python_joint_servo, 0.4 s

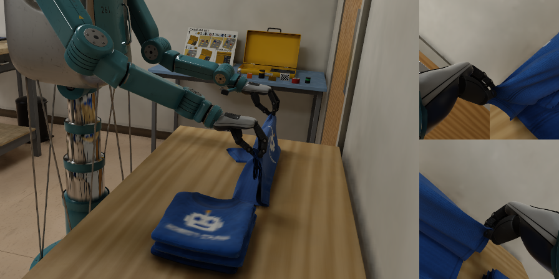R joints 46 27 -73 60 -28 -30 98, 641 -222 144, 49 0 -87, 87 1 49, 0, tips 13 45 122, 23 54 124, 5 58 125. L joints 25 1 -7 60 -13 -18 19, 638 206 142, 49 0 -87, -87 -1 -49, 0, tips 17 -43 122, 23 -58 125, 4 -57 124. Torso joints 466. Base. Camera 734 -1232 535, -20 92 -34, 97 24 7
right.servo_j([0.809, 0.476, -1.270, 1.042, -0.484, -0.526, 1.718])
right.gripper.move(0.000)
right.move_thumb(0.013, 0.045, 0.122)
right.move_index(0.023, 0.054, 0.124)
right.move_middle(0.005, 0.058, 0.125)
left.servo_j([0.442, 0.022, -0.120, 1.054, -0.235, -0.311, 0.329])
left.gripper.move(0.000)
left.move_thumb(0.017, -0.043, 0.122)
left.move_index(0.023, -0.058, 0.125)
left.move_middle(0.004, -0.057, 0.124)
torso.move(0.466)
base.move(0.000, 0.000, 0.000)

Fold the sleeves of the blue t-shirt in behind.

right.servo_j([0.893, 0.486, -1.304, 1.057, -0.308, -0.534, 1.593])
right.move_thumb(0.020, 0.075, 0.104)
right.move_index(0.020, 0.034, 0.114)
right.move_middle(0.005, 0.044, 0.118)
left.servo_j([0.511, 0.043, -0.155, 1.068, -0.177, -0.408, 0.309])
left.move_thumb(0.020, -0.074, 0.104)
left.move_index(0.019, -0.035, 0.113)
left.move_middle(0.005, -0.045, 0.118)
